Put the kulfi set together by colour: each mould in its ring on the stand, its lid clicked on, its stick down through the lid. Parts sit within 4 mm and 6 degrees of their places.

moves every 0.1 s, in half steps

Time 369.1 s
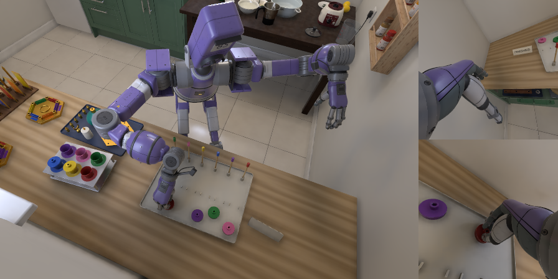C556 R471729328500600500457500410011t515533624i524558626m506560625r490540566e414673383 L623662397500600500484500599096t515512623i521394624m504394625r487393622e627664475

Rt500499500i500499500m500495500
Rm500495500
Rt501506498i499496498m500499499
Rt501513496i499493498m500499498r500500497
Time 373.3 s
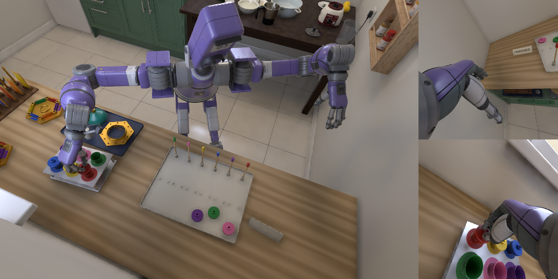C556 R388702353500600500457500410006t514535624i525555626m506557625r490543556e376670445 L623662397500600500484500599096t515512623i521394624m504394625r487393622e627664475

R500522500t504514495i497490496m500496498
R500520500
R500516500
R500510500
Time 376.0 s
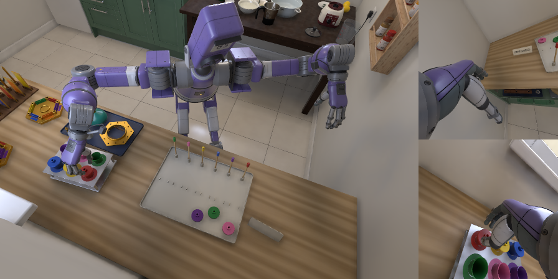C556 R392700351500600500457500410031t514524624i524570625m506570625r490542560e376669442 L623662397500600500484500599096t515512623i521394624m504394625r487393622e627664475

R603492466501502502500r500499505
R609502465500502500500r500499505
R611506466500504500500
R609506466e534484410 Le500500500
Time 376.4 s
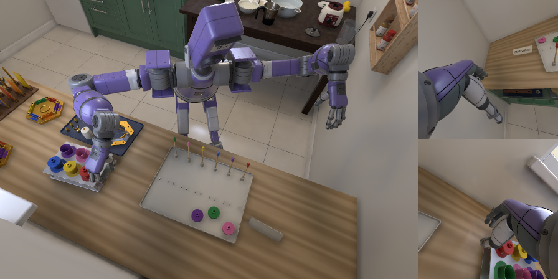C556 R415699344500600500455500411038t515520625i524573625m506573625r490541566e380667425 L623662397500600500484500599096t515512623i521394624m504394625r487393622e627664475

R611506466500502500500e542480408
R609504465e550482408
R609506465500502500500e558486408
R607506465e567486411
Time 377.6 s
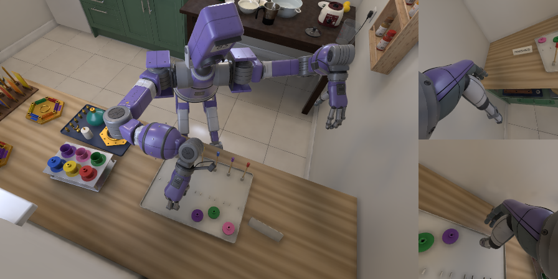C556 R486702322499600500450500413038t515520625i524573625m506573625r490541566e430660376 L623662397500600500484500599096t515512623i521394624m504394625r487393622e627664475

R596528470499502498500e593510477
R581548476
R546552486498502499500
R517550493
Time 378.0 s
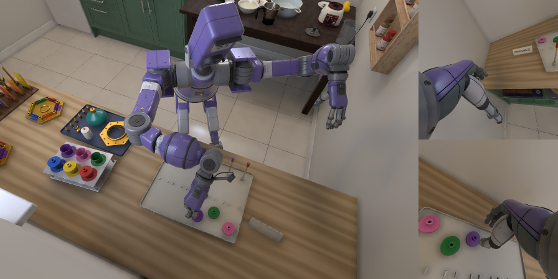C556 R502711317500600500449500414038t515520625i524573625m506573625r490541566e447664373 L623662397500600500484500599096t515512623i521394624m504394625r487393622e627664475

R503530497
R500512500500500500500
hold
hold
R500518500t500504499i500498500m500497500
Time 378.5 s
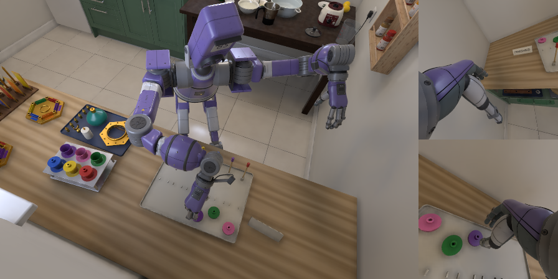C556 R503715317500600500449500414038t515520625i524573625m506573625r490541566e448666372 L623662397500600500484500599096t515512623i521394624m504394625r487393622e627664475

R500538500t500507499i500496500m500495500
R500552500t500506500
R500556500i500496500m500495500e500524500
R501548502t500503500i500496500m500495500e502518499
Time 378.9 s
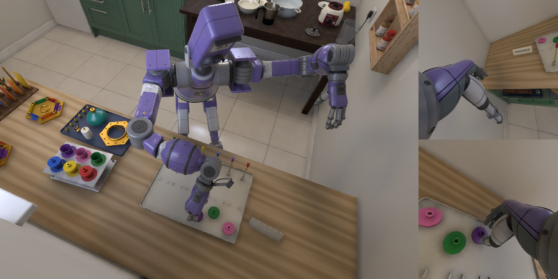C556 R503724317500600500449500414027t515526624i524569625m506568625r490541566e448671372 L623662397500600500484500599096t515512623i521394624m504394625r487393622e627664475

R500534500t500504500i500496500m500495500
R500518500t500504500i500496500m500495500
Rt500504500i500496500m500495500
Rt500504500i500496500m500495500
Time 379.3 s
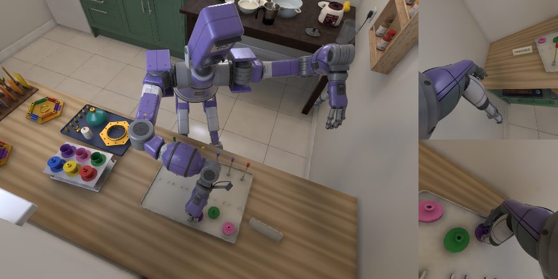C556 R503729317500600500449500414019t515530624i524565625m506562625r490541566e448673372 L623662397500600500484500599096t515512623i521394624m504394625r487393622e627665475

Rt500504500i500496500m500495500
Rt500504500i500496500m500495500
Rt500504500i500496500m500495500
Rt499499500i500496500m500497500
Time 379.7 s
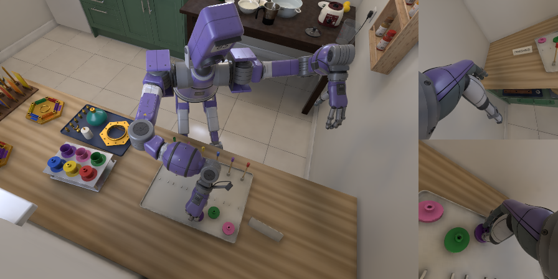C556 R503729317500600500449500414010t516534625i524560625m506557626r490541566e448673372 L623662397500600500484500599096t515512623i521394624m504394625r487393622e627665475

Ri500496500m500500499
Rt500504499i499500500m500498499
Rt501512497i499499499m500496498r500500498
Rt502516495i499497498m500493497r500500497
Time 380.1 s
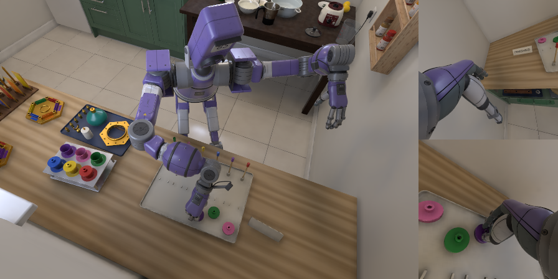C556 R503729317500600500449500414008t515534625i524559625m506556625r490541566e448673372 L623662397500600500484500599096t515512623i521394624m504394625r487393622e627665475

Rt501512497m500494498
R500496500t501510497r500500497
R500476500500502500500i499495498m500494497r500500497
R498448501
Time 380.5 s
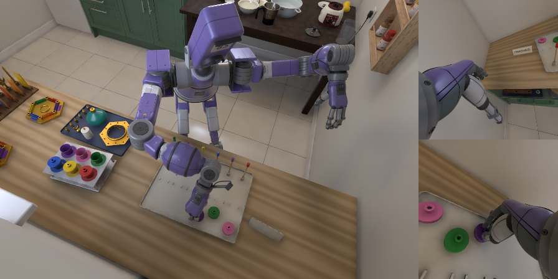C556 R503727317500600500448500415007t516535624i524559625m506556626r490541562e448672372 L623662397500600500484500599096t515512623i521394624m504394625r487393622e627665475

R494422502500504500500r500500497
R486404504500506500500e490450503
R468406511500508500500t500511497i499495499r500501497e476448504
R446412516500510500500t500511496e455454510
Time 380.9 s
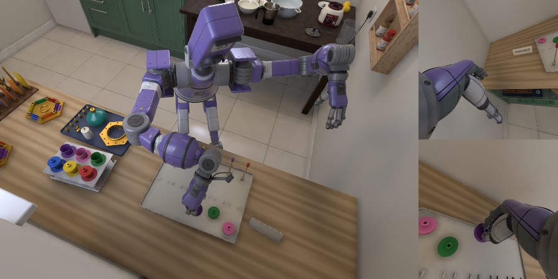C556 R499708318500600499445499417007t516535624i524559625m507555625r490541559e445663373 L623662397500600500484500599096t515512623i521394624m504394625r487393622e627665475

R423440523502512499500t500512496m499493497r500501498e436468515
R408458527500514500500t500514495i498494498r500501498e425470520
R401482531500514500500e416476527
R395492532502514499500r499501499e412486534
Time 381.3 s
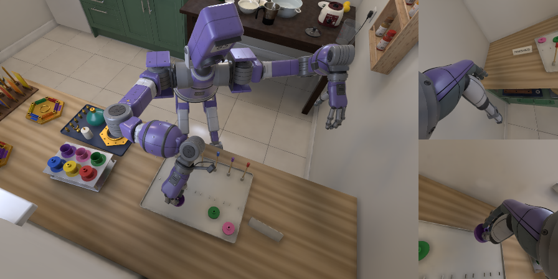C556 R483699323500600499438499422006t516536624i524559625m506555625r490542556e429657377 L623662397500600500484500599096t515512623i521394624m504394625r487393622e627665475

R395498532502514499500t501513496i499493498e412486542
R395500534502514501500e415484548
R395502534502514501500e420492550
R395500534501514502500
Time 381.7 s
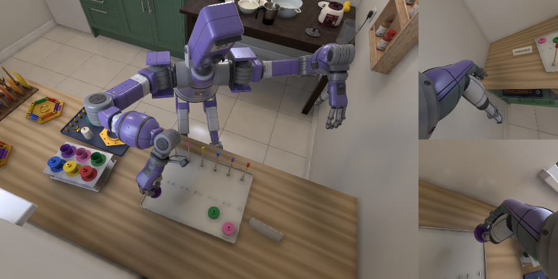C556 R461698330500600500430500428006t516536624i524558625m506555625r489543556e411654387 L623662397500600500484500599096t515512623i521394624m504394625r487393622e627664475

R396500538500514500500
R397498540500514500500
R395498543501514502500
R398500544502514501500
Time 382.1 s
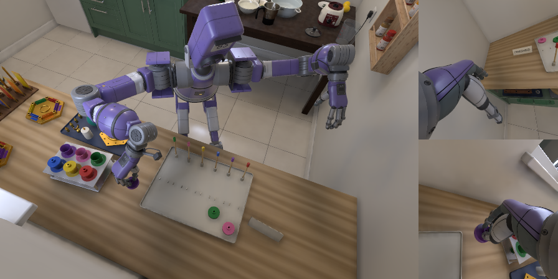C556 R436698339500600499422500437006t516536624i524558625m506555625r489543556e395658400 L623662397500600500484500599096t515512623i521394624m504394625r487393622e627664475

R402500545502514499500
R401500547500514500500
R406498550500514500500
R402498553501516502500
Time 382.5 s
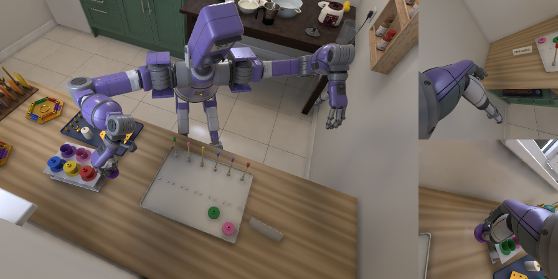C556 R417698348500600500417500444006t516536624i524558625m506555625r489543556e383663417 L623662397500600500484500599096t515512623i521394624m504394625r487393622e627664475

R404498553501516502500
R405500555500516500500
R408500558502514499500
R408500558502514501500
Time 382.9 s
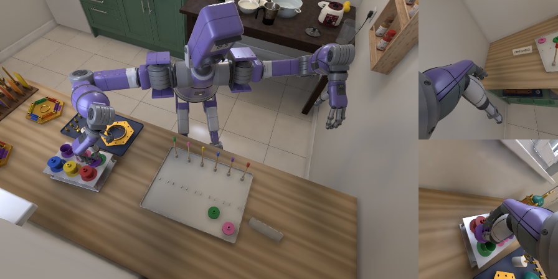C556 R394698361501600500411500455006t516536624i524558625m506555625r489543556e377668435 L623662397500600500484500599096t515512623i521394624m504394625r487393622e627664475

R406500560501516502500
R410500559500516500500
R409498562500516500500
R409498562500516500500
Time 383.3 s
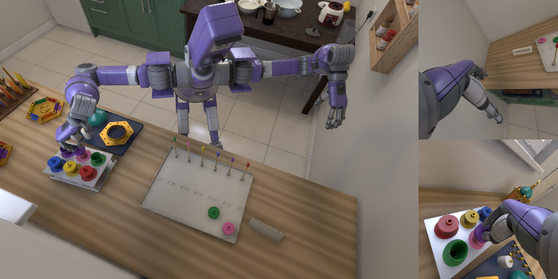C556 R377698372501600500407501464006t516536624i524558625m506555625r489543556e376672452 L623662397500600500484500599096t515512623i521394624m504394625r487393622e627664475

R415500560501516502500
R421500554501514502500
R437500544500512500500
R456498530500508500500
